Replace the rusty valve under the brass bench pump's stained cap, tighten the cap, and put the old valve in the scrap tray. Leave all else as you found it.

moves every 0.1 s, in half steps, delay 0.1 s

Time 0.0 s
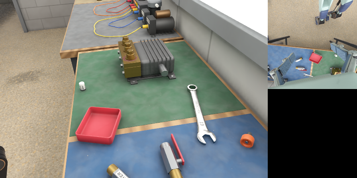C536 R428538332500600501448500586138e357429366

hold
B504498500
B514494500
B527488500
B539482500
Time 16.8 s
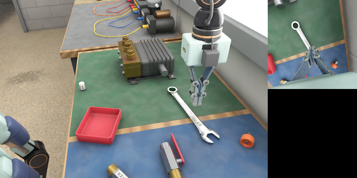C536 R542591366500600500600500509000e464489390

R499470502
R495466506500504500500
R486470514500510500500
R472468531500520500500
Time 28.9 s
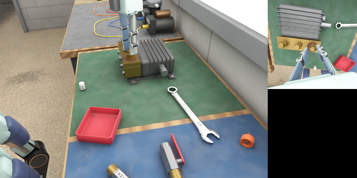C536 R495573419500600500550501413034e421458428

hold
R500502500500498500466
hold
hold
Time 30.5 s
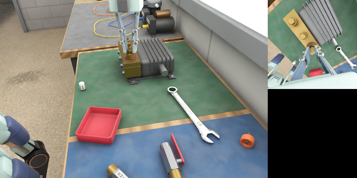C536 R495574419500600500600500492019e424452419

R500500500500390503500
R500500500500392503500e512490473
R500500500500390503500
R500500500499390502500
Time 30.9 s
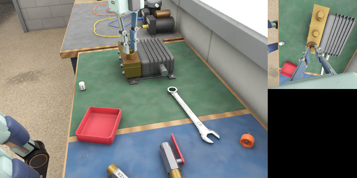C536 R495574419500600500573500568019e427449412

R500500500500390500500
R500500500500392503500
R500500500499390502500
R500500500500390500500
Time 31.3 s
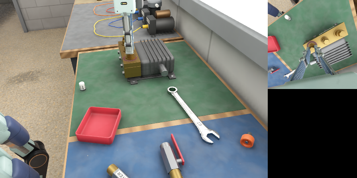C536 R495574419500600500499500600019e429448405

R502500501502392501500
R502500501500390500500
R502500501500390500500
R502500501502390501500
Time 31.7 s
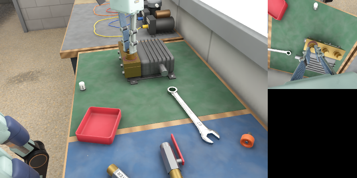C536 R495573419500600500425501566019e432446398

R502500501500392500500
R502500501500392500500
R502500501499392502500
R502500501499392502500
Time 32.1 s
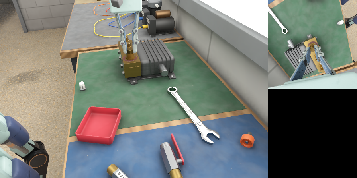C536 R495573419501600500401501489019e434446390

R502500501502390501500e510504475
R502500501502392501500
R502500501500390500500
R502500501500392500500
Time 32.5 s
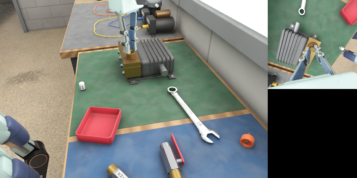C536 R495573419500600500441500419019e437447385

R502500501500392500500
R502500501500394500500
R502500501500410500500
R502500501500434500500
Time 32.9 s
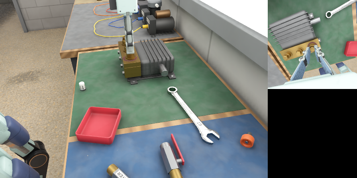C536 R495573419500600500519500402019e440449377

R502500501500464500500e509508479
R502500501500488500500
hold
hold
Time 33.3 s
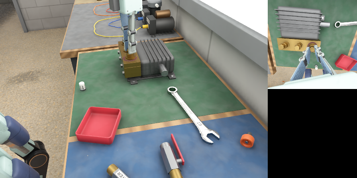C536 R495573419500600500549500413019e441450373

R502500501500502500515
hold
hold
hold
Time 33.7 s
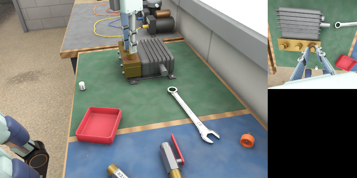C536 R495573419501600500549500413032e441450373

R498500499500514500500
R498500499500538500500
R500500500500566500500
R499500502500590500500
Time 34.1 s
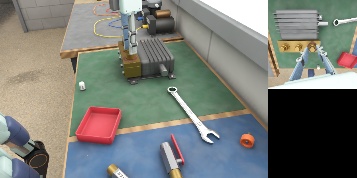C536 R495573419501600500536500407034e441450374

R500500500500604500500
R498500499500608500500
R500500500500610500500
R500500500500608500500
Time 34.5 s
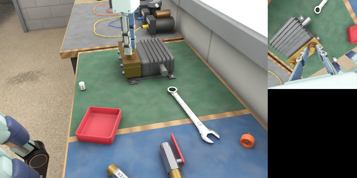C536 R495573419500600500463500407034e438448381

R500500500500608500500
R500500500500608500500
R500500500500608500500
R500500500500610500500
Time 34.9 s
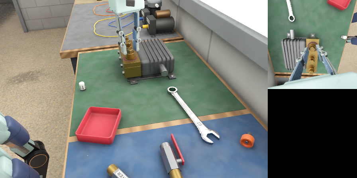C536 R495573419500600500407500464034e435447388

R500500500500610500500
R500500500500608500500
R500500500500608500500
R500500500500608500500
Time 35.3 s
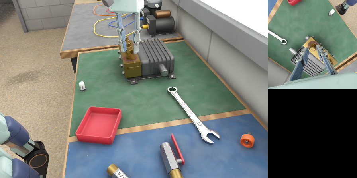C536 R495573419500600500411500546034e433446394

R500500500500608500500
R500500500500608500500
R500500500497608500500
R500500500499610502500
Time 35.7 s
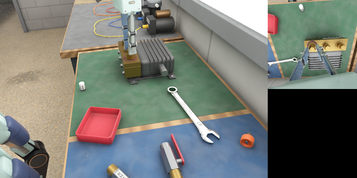C536 R495573419500600500473500596034e430447401

R499500502500610500500
R498500499500610497500
R498500499498608499500e484510538
R500500500500610500500
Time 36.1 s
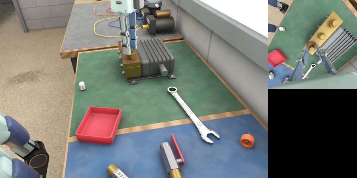C536 R495573419500600500554500584034e428448408

R502500501500608500500
R500500500500608500500
R498500499498608499500
R498502499498608499500
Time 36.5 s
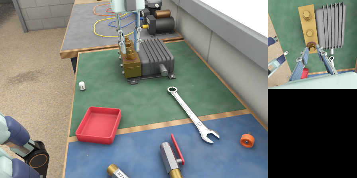C536 R495573419499600500599501517034e425451416

R500500500500608500500
R500500500500608500500
R502500501498598499500
R499500502498578499500
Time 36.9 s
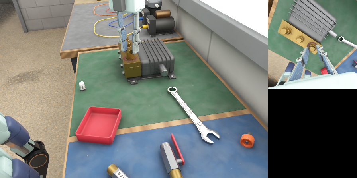C536 R495573419500600500579501439034e423454423

R500500500500552500500
R500500497500522500500
R501500498
hold
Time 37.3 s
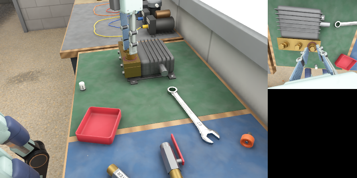C536 R495573419500600500548500412034e421457427

hold
R500500500500500500466
hold
hold
hold
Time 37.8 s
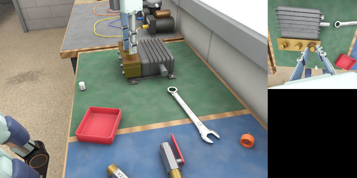C536 R495573419500600500548500412025e421457427

hold
hold
hold
hold
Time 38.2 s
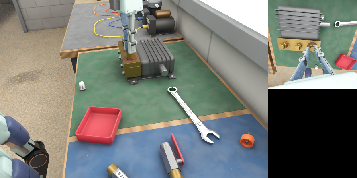C536 R495573419500600500548500412019e421457427

R500500500500486500500
R500500500500462500500
R500500500500434500500
R500500500500408500500
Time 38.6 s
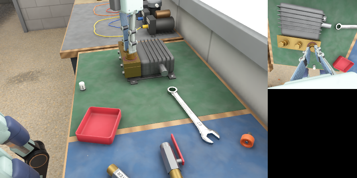C536 R495573419500600500559500419019e422456426

R500500500502394501500
R500500500502392501500
R500500500499392502500e510486472
R500500500500392503500
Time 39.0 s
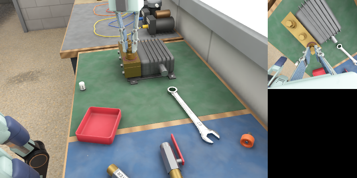C536 R495573419500600500598500482019e424452418

R500500500500390503500
R500500500502390501500
R500498500502392501500
R500498500500392503500
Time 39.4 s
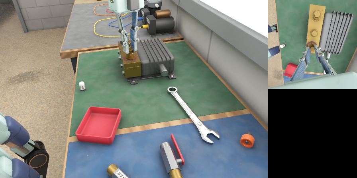C536 R495573419500600500579500561019e426449411

R500498500500390503500
R500498500499392502500
R500498500500390500500
R500498500500390500500
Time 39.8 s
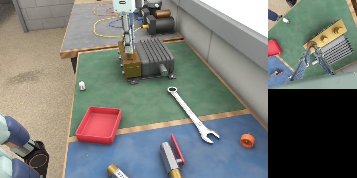C536 R495573419500600500509500600019e429447404

R500498500499392502500
R500498500499392502500
R500498500499392502500
R500498500502390501500
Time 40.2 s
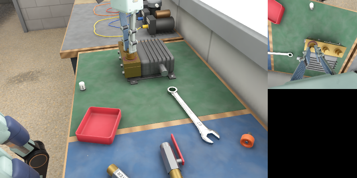C536 R495573419500600500433501574019e431446397

R500498500502390501500e510500475
R500498500499392502500
R502496501499392502500
R502496501502390501500
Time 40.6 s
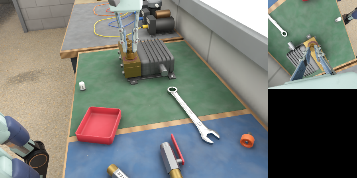C536 R495573419500600500400500500019e434446391

R500496500502390501500
R502496501500392500500
R502496501500392500500
R502496501502390501500
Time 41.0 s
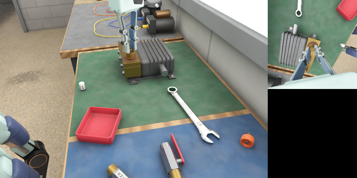C536 R495573419500600500433500426019e436447384

R502496501502390501500
R502496501500392500500
R502496501500402500500
R502496501502422501500
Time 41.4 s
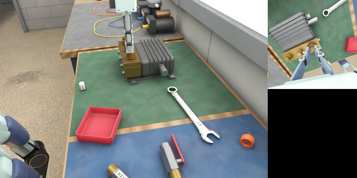C536 R495573419500600500510500400019e439449377

R502496501502450501500
R502496501501478498500
hold
hold
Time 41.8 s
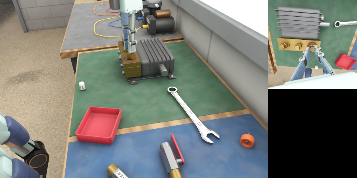C536 R495573419500600500548500413019e441450374

R502496501500502500515
hold
hold
hold
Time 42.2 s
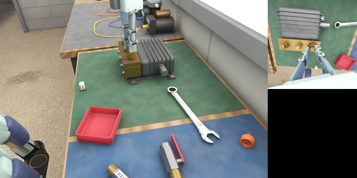C536 R495572419500600500549500413026e441450374

R498502499500502500500
R498504499500512500500
R498504499500524500500
R499504502500540500500
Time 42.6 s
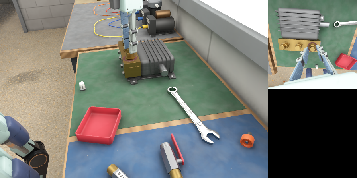C536 R495572419500600500545500411034e441450374

R499502502500556500500
R500500500500578500500
R500498500500596500500
R500498500500604500500
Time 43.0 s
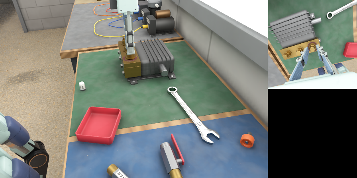C536 R495573419500600500504500400034e439449378

R500500500500606500500
R500500500500606500500
R500500500498606499500
R500500500498606499500
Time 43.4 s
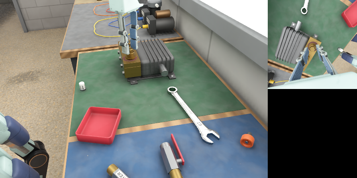C536 R495573419500600500431500428034e437447384

R500500500500606500500
R500500500500604500500
R500500500500604500500
R500500500500606500500
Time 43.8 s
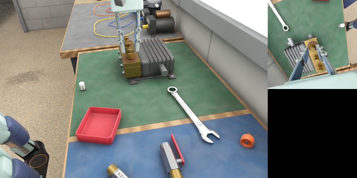C536 R495573419500600500400500500034e434446391

R500500500500606500500
R500500500498606499500
R500500500498604499500
R500500500500606500500
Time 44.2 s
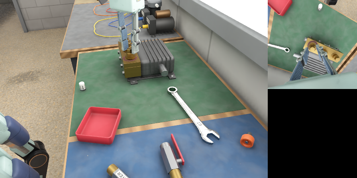C536 R495573419500600500431500572034e432446397

R500500500500606500500
R500500500500604500500
R498500499500602500500
R498500499500586500500
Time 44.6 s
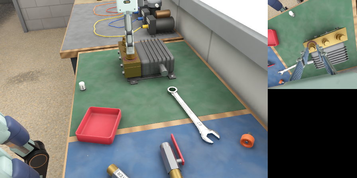C536 R495573419500600500504500600034e429447403

R500500500500564500500
R500500500498536499500
hold
R500500500500500500500
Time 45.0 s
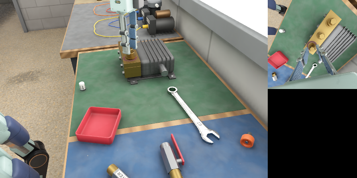C536 R495573419500600500552500586034e428448407

hold
R500500500500500500466
hold
hold
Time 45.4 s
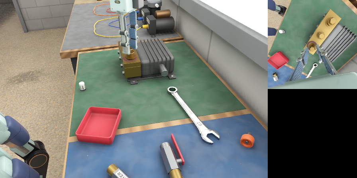C536 R495573419500600500552500585034e428448408

hold
hold
hold
R500500500500494500500
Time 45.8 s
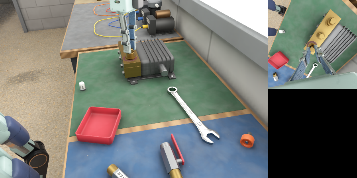C536 R495573419500600500552500585019e428448408

R500500500500474500500
R500500500500448500500
R500500500500422500500
R500500500500402500500
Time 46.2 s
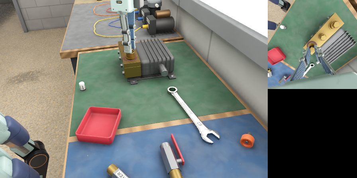C536 R495573419500600500534500594019e428447406

R500500500502392501500
R500498500500392503500
R500498500499392502500
R500498500500392500500
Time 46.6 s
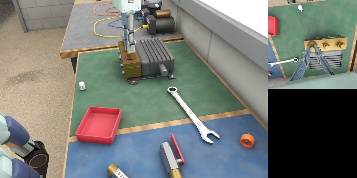C536 R495573419500600500457500590019e431446399

R500498500500390500500
R502498501500390500500
R502498501502390501500
R502498501500390500500
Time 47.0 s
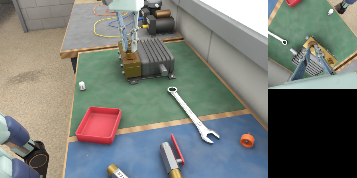C536 R495572419500600500405501530019e433446392

R502496501500392500500
R502496501499392502500
R500498500499392502500
R500500500502392501500
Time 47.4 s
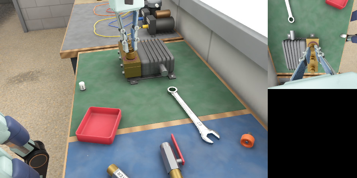C536 R495572419500600499414500449019e436447386

R498500499502392501500
R500498500500390500500
R500498500500390500500
R500498500500394500500
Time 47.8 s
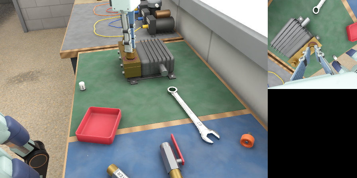C536 R495572419500600500479500402019e439448378

R500500500502414501500
R500500500502436501500
R500500500500464500500
hold
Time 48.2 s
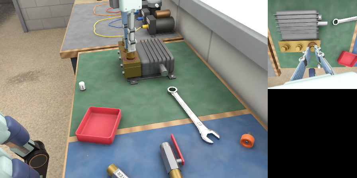C536 R495572419500600500544500410019e441450372

hold
hold
R500486500
R500474500
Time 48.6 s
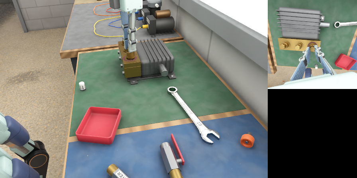C536 R495572419500600500548500412019e441450372

R500466497500502500500
R501466493500504500500
R502470481500506500500
R502480466500510500500
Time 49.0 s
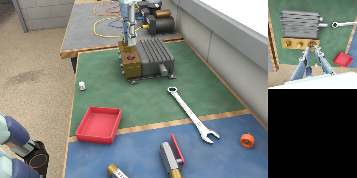C536 R495565418500600500547500412019e438448371

R505498447500514500500
R508518434500516500500
R509540432500518500500
R508560437499520502500
